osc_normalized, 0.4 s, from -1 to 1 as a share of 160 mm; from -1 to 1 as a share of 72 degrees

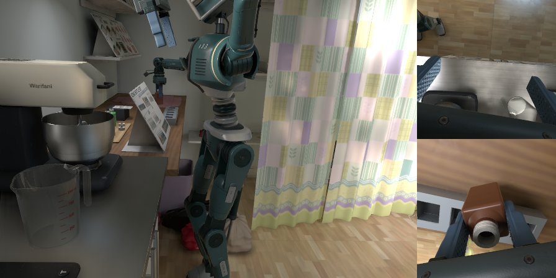R 145 -720 997, 1 0 -100, 16 -99 0, 43. L 363 484 1326, -29 13 -95, 42 91 0, 110. Base. Camera 531 1241 1321, -34 -89 -30, -94 34 5

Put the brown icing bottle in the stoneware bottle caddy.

[-0.457, -0.289, -0.112, 0.000, 0.002, -0.235, 0.40, 0.000, 0.000, 0.000, 0.000, 0.000, 0.000, -1.00, 0.000, 0.000, 0.000]
